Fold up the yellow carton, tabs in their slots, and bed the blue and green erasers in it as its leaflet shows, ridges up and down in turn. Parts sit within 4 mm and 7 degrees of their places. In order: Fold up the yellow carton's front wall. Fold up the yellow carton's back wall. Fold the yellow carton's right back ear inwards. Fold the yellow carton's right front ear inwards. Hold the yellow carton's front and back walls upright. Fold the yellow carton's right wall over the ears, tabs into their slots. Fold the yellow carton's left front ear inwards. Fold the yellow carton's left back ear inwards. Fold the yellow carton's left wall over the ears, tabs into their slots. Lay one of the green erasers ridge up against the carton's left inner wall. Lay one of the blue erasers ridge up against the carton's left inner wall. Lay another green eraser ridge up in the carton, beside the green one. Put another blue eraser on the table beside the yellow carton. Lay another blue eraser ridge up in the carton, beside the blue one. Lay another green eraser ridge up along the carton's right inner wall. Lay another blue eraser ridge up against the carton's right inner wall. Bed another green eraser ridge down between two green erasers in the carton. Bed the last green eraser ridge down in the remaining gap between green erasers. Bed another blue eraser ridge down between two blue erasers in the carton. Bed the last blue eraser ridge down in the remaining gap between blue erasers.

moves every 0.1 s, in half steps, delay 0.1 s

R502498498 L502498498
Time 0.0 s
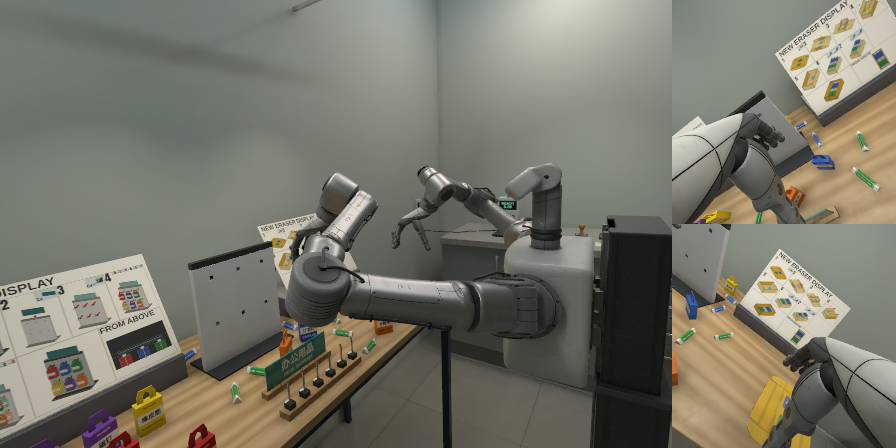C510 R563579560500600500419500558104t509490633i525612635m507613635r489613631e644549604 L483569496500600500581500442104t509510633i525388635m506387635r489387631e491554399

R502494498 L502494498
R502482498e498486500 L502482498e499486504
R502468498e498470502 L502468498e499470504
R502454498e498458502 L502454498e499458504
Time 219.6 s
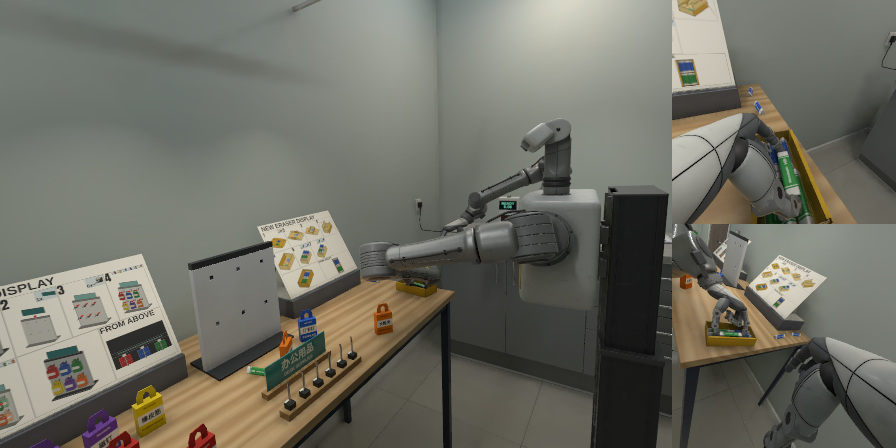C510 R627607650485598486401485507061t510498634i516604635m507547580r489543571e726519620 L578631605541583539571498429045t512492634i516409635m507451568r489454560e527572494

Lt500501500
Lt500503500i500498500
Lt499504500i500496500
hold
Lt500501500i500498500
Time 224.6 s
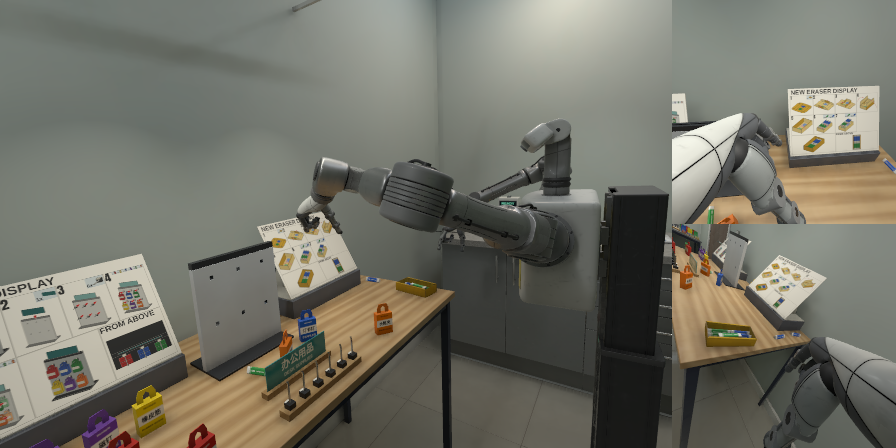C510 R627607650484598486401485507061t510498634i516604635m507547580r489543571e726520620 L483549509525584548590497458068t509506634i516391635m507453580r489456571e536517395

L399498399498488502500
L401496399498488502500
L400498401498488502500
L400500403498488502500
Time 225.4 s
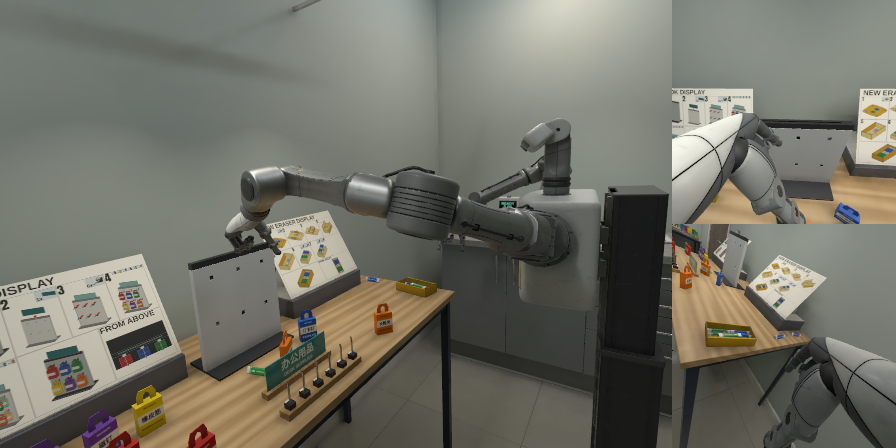C510 R627607650485598486401485507061t510498634i516604635m507547580r489543571e726520620 L444555471518585549596497471068t509506634i516391635m507453580r489456571e536520393

L481612481
L490616488500498502500
L493618491
L495618491
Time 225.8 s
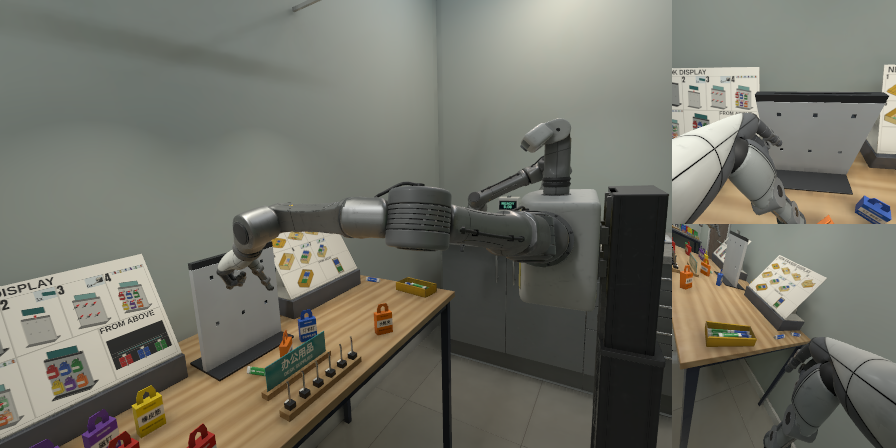C510 R627607650485598486401485507061t510498634i516604635m507547580r489543571e726520620 L441579468517586549596497472068t509506634i516391635m507453580r489456571e534527393

L493616491500498500500e481530515
L493616491
L493614491500498502500
L494616489
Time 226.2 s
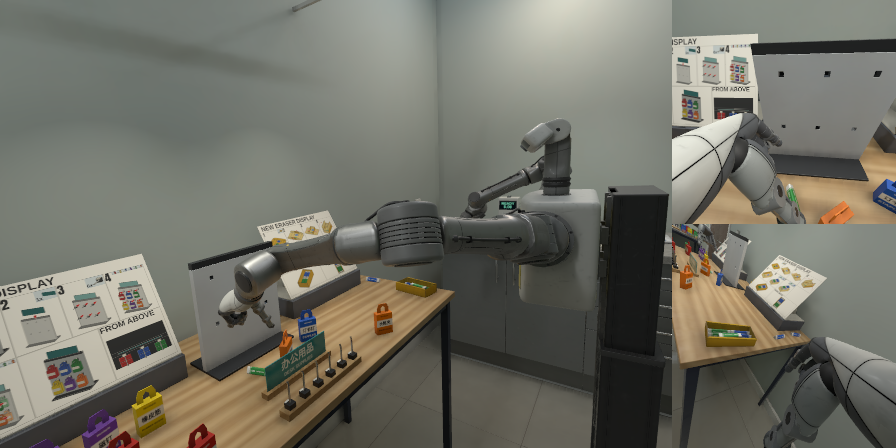C510 R627607650485598486401485507061t510498634i516604635m507547580r489543571e726520620 L439604466517586549596497473068t509506634i516391635m507453580r489456571e530534395

L493614491
L493608491500498500500
L497570493
L501526496
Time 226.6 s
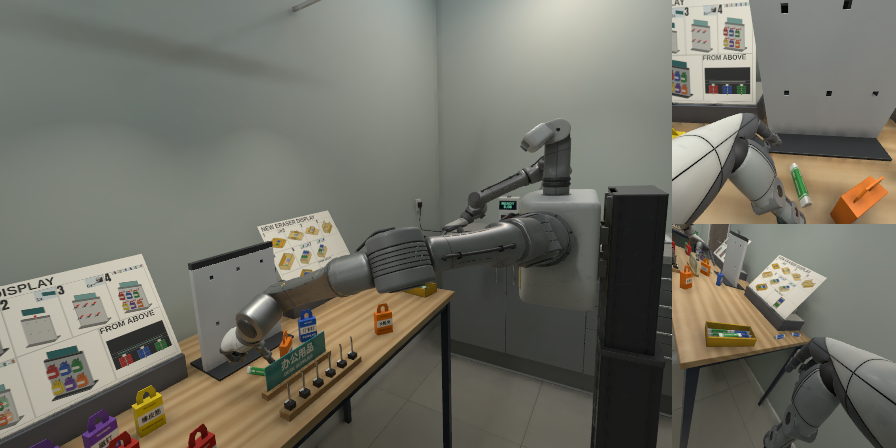C510 R627607650485598486401486507061t510498634i516604635m507547580r489543571e726520620 L438625465517585549596497473068t509506634i516391635m507453580r489456571e527545399

hold
hold
hold
L500498500
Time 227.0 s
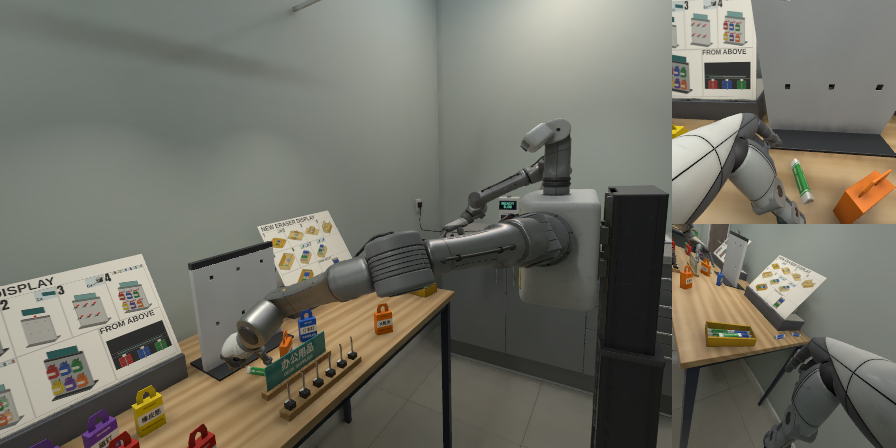C510 R627607650485598486401485507061t510498634i516604635m507547580r489543571e726519620 L438625465516586549596497474068t509506634i516391635m507453580r489456571e527545398

L501508506t500497500i500501500
L504524515t501494500i500505500e489506520
L505534519t501491500i500508500e486512524
L505532521t502490500i500509500e488514522
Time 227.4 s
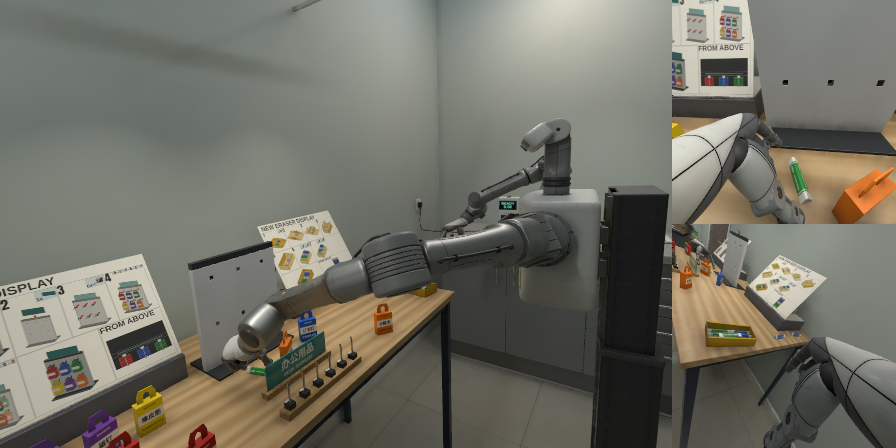C510 R627607650485598486401485507061t510498634i516604635m507547580r489543571e726519620 L438629467516586549596497473058t510500634i516397636m507453580r489456571e525546401

L506528515t502490500i500510500e492518515
L506522513t502490500i500510500
L507516507t501496500i500504500
Lt500496500i500503500m500500499r500500499
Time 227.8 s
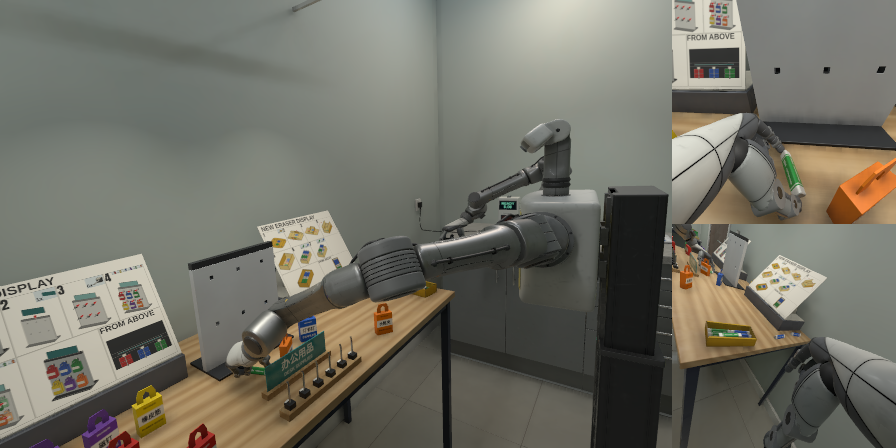C510 R627607650485598486401486507061t510498634i516604635m507547580r489543571e726520620 L439634470516586549596497474043t512490634i516408636m507453580r489456571e524549403

Lt500492500i500507500m500500497r500500497
L502500500t500490500i501511500m500500496
Lt500490500r500500497
Lt500489499i501511499m500500497r500500497
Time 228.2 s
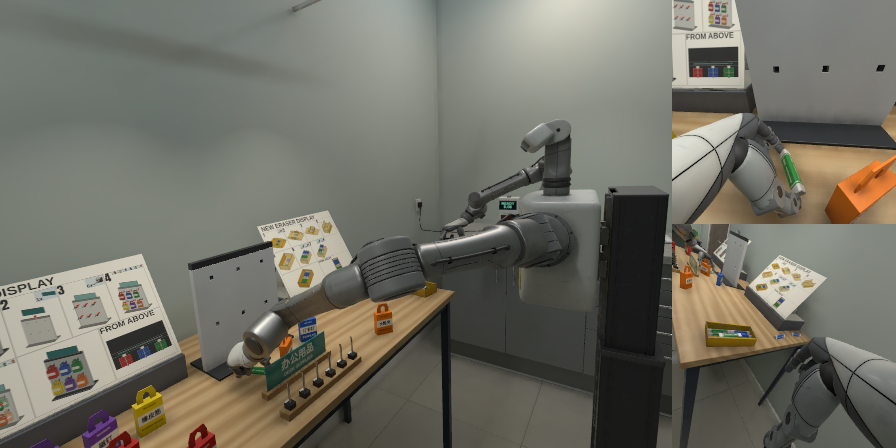C510 R627607650485598486401485507061t510498634i516604635m507547580r489543571e726520620 L439634470516586549596497474041t512488634i517409636m507453576r489456568e524549403

Lt500489499m500500497r500500497
Lt500489499m500500497r500500497
Lt500489499m500500497r500499497
Lt499504500i499496500m500500507r500500506
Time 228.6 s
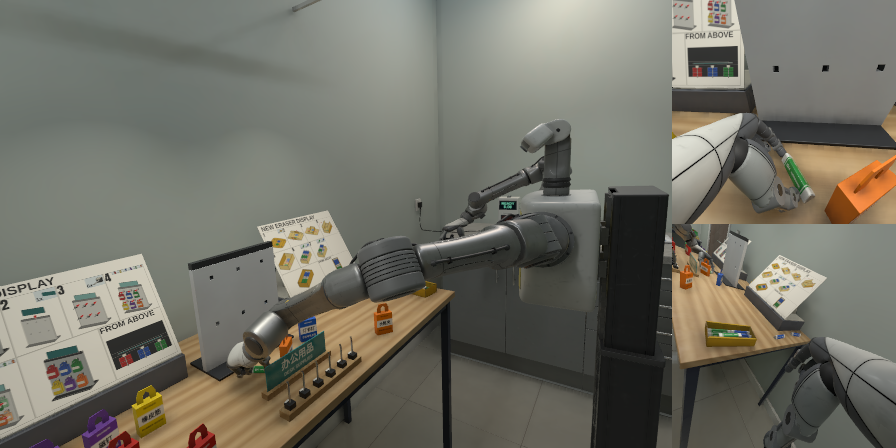C510 R627607650485598486401486507061t510498634i516604635m507547580r489543571e726520620 L439635470516586549596497474027t514479634i517419635m507453573r489456564e524549403

L500482498t499507501m500500507r500501506
L501464496t498508501m500500506r500501506
L503468496t500503500
hold
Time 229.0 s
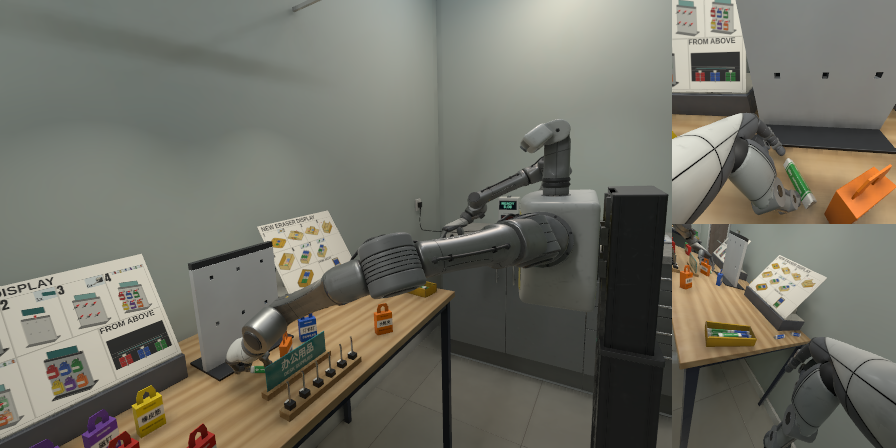C510 R627607650485598486401486507061t510498634i516604635m507547580r489543571e726520620 L439630470516586549596497474037t513486634i516413635m507453580r489457571e525546402

Lt500499500
Lt500499500
Le503512496
Le506524489
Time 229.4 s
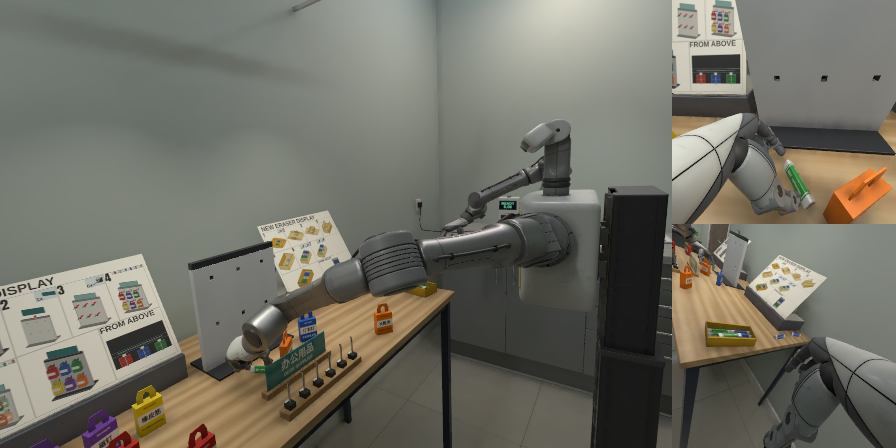C510 R627607650485598486401486507061t510498634i516604635m507547580r489543571e726520620 L439630470516586549596497474036t513485634i516413635m507453580r489457571e525547402

Le509534483
Le507538483
Re497506504 Le508544485
Le508548487
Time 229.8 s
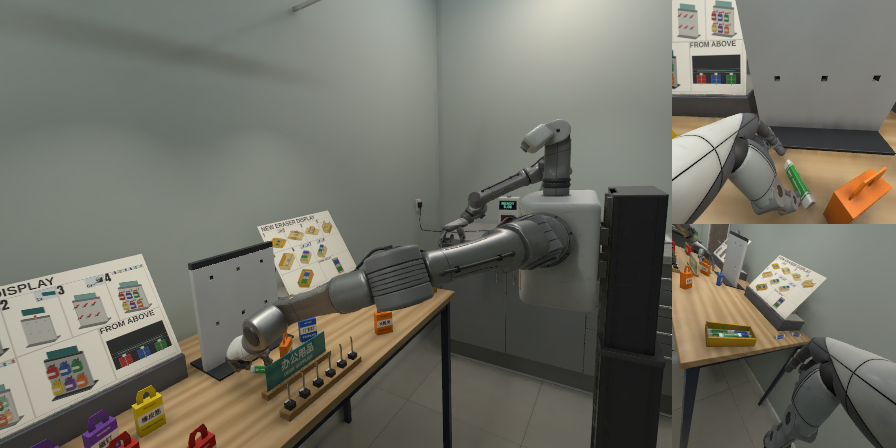C510 R627607650485598486401486507061t510498634i516604635m507547580r489543571e727520620 L439630470516586549596497474036t513485634i516413635m507453580r489457571e527554398

Le510548487
Le509548491
Le509550493
hold
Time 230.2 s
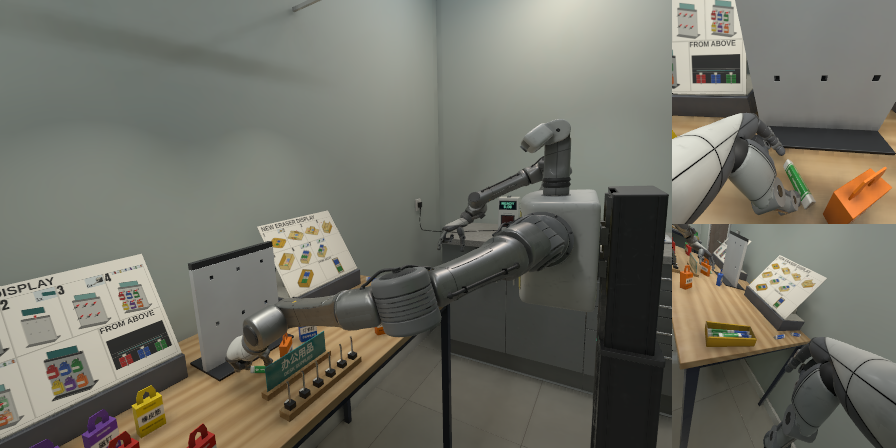C510 R627607650485598486401485507061t510498634i516604635m507547580r489543571e726520620 L439630470516586549596497474036t513485634i516413635m507453580r489457571e529563395

hold
hold
hold
L504498499500496500500t499504500i500496501
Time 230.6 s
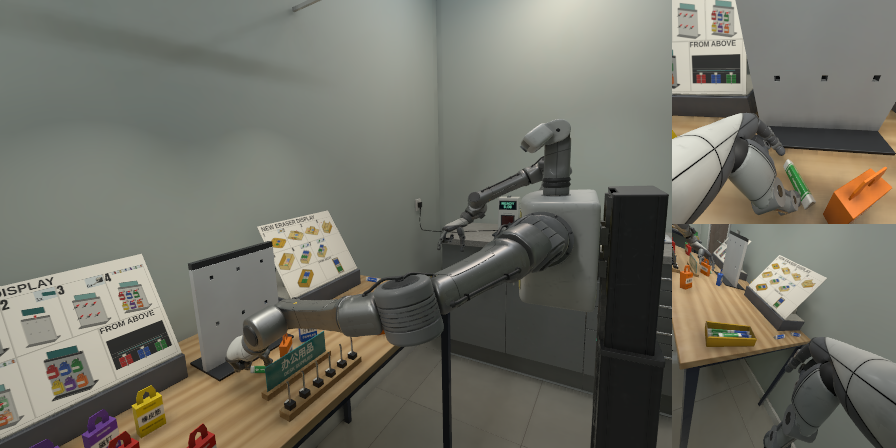C510 R627607650485598486401485507061t510498634i516604635m507547580r489543571e727520620 L439630470516586549596497474036t513485634i516413635m507453580r489457571e530564395

L508498499498490500500t499507500i500493501
L510498500496484501500t498510500i500491500
L510498500498482502500t499509500i500491500
L512500500498482502500
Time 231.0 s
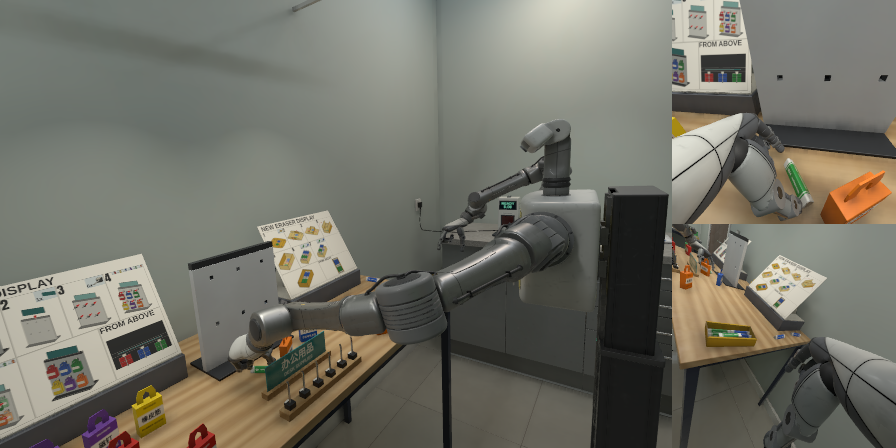C510 R627607650485598486401485507061t510498634i516604635m507547580r489543571e727520620 L440630470511587549599497483051t511495634i516403636m507453580r489457571e531562393

L512500500498484502500
L510498502498486502500
L510500502500488500500
L507508507500492500500
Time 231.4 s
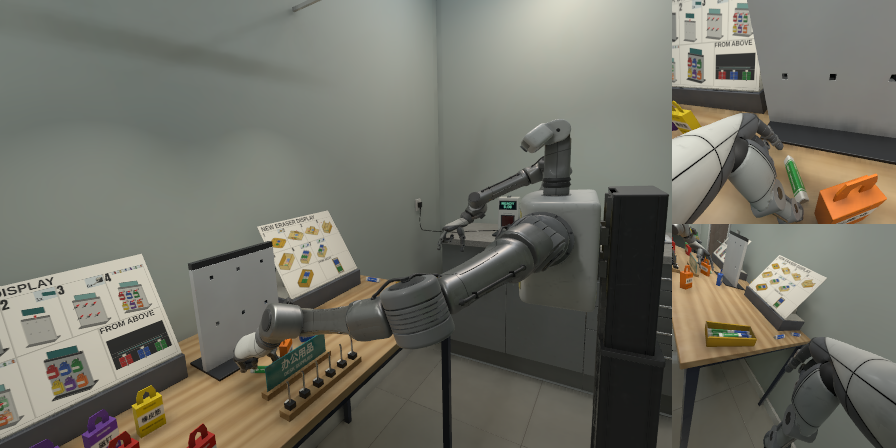C510 R627607650485598486401486507061t510498634i516604635m507547580r489543571e727520620 L442630470505588548600497494055t511497634i516400636m507453580r489457571e533564391

L504518511
L502524512
L502520511
L503510507
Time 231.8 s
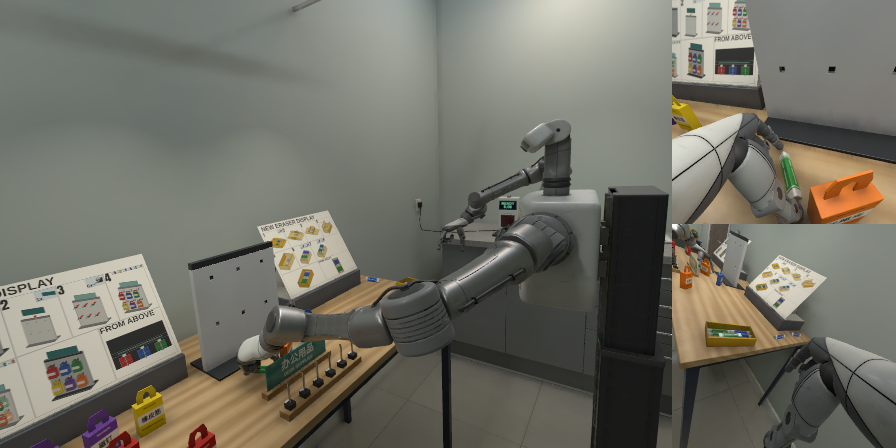C510 R627607650485598486401486507061t510498634i516604635m507547580r489543571e726520620 L442634473505588548600497495055t511498634i516400636m507453580r489457571e532568392

hold
Lt500498500i500502500
Lt500493500i500507500m500500498r500499498
Lt500488501i500511501m500500496r500500497
Lt500488500i500511500r500500497
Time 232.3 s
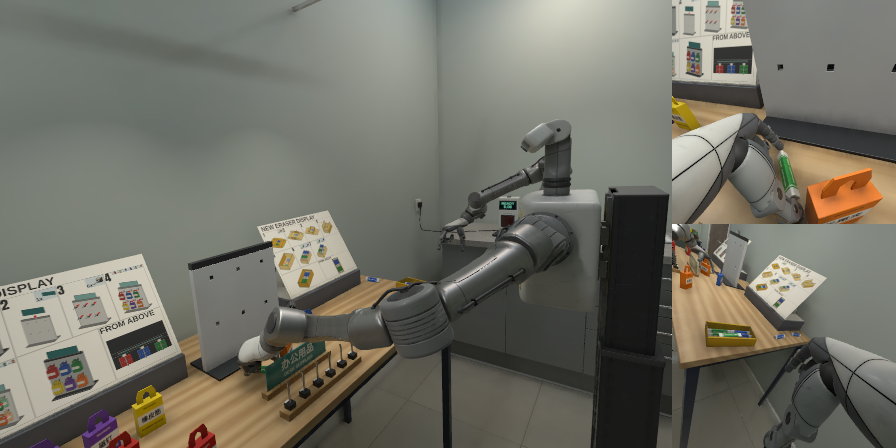C510 R627607650485598486401485507061t510498634i516604635m507547580r489543571e726520620 L442634473505588548600497495051t511495634i516403636m507453579r489456570e532568392

L502500500t500489500i500510500m500500497r500500497
Lt500491499m500500497r500500497
Lt500490499i501509499m500500497r500500497
Lt500490499i501510499m500500497r500499497
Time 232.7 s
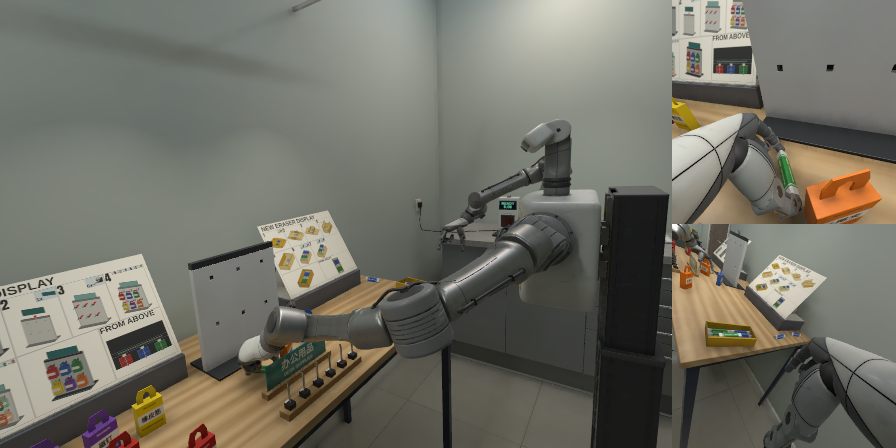C510 R627607650485598486401485507061t510498634i516604635m507547580r489543571e726520620 L442634473505588548600498495042t512489634i516409636m507453574r489457566e532568392

Lt500489499m500500497r500499497
Lt500488499i500511499m500500497r500499497
Lt500488499m500500497
Lt500488499m500499498r500499498
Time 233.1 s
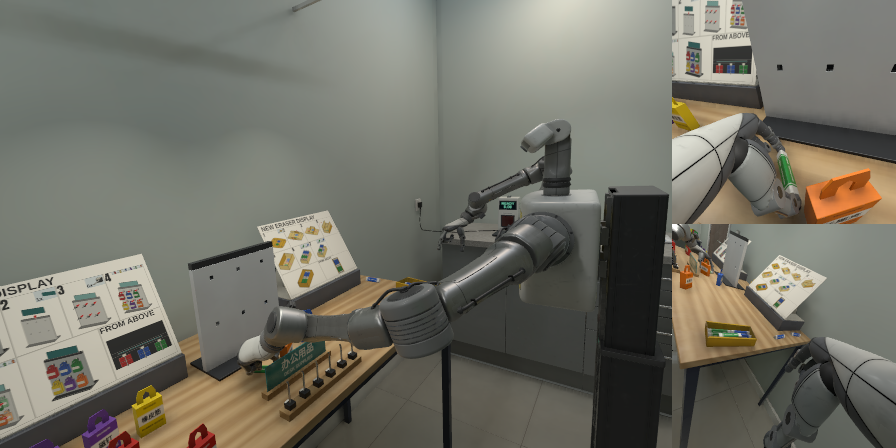C510 R627607650485598486401485507061t510498634i516604635m507547580r489543571e727520620 L442634473505588548600497495041t512489634i516410635m507453570r489455562e532568392

L502496498t500488499m500499498
L500470488t500489499m500498499r500498499
L499436480t500489499m500499499
L503400478498502502500t500489499
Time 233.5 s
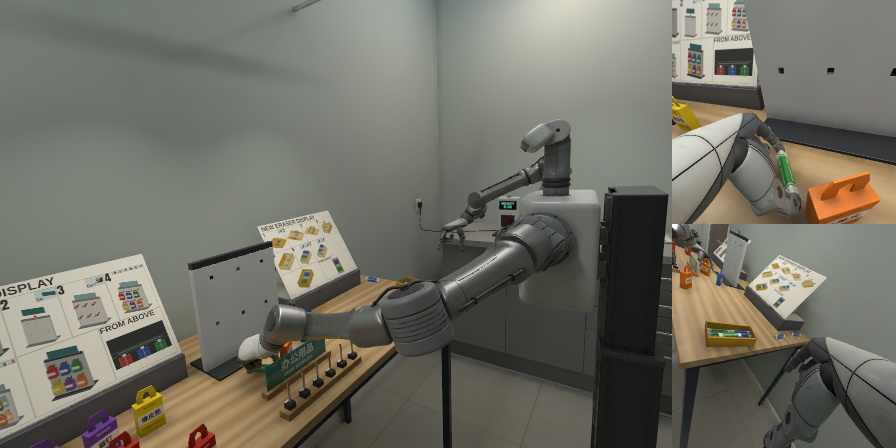C510 R627607650485598486401486507061t510498634i516604635m507547580r489543571e726520620 L442629471504588548600498495041t512488634i516410635m507451568r489453560e533564390

L512380488493506503500t499489500
Re497504504 L531378511489508502500t499489500e506424489
L551390539486512502500t499489499
L576428569484516499500t499488499i501510500
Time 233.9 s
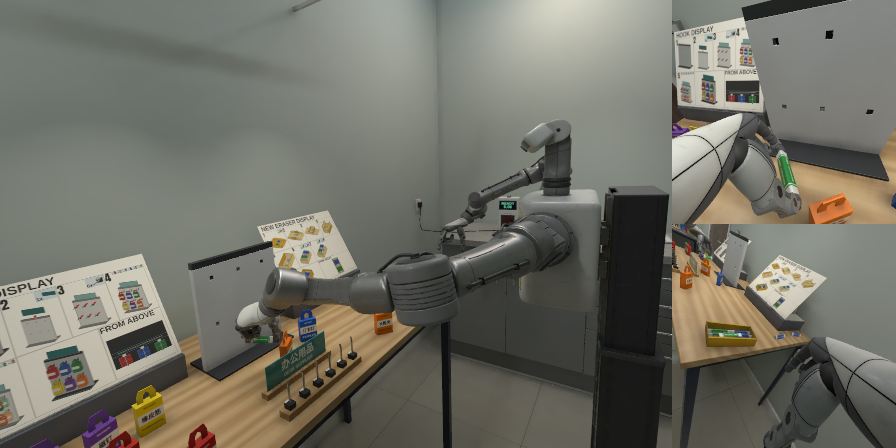C510 R627607650485598486401486507061t510498634i516604635m507547580r489543571e727520620 L447606473505591542600499490041t512488634i516410635m507451568r489453560e534550387

L593466590482516497500t499488499
L599490601482516497500t499489499
L601496601483516495500t499489499
L603498604483518495500t499489499i501511499e461516556
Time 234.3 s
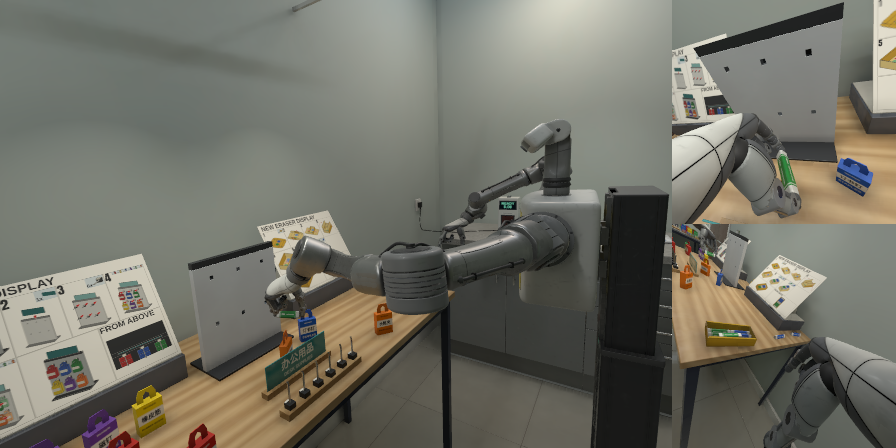C510 R627607650485598486401486507061t510498634i516604635m507547580r489543571e727520620 L466602492510595529598496480041t512488634i516410636m507451568r489453560e530550393

L603498602485518495500t499489499
L603498604484516497500t499489499
L603498602482516497500t499489499
L601500601482516497500t499489499
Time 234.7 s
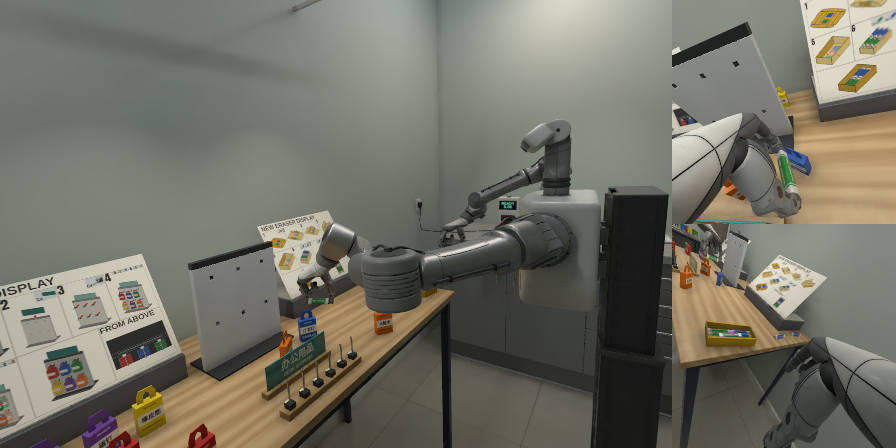C510 R627607650485598486401486507061t510498634i516604635m507547580r489543571e727520620 L487602513515597517595491470041t512488634i517410635m507451568r489453560e522555408

L601500601482516499500t499489499e461518615
L601502599484516501500t499489499e467512626
L603502600483516503500t499489499e474508636
L603506600483516505500t499489499e483512643
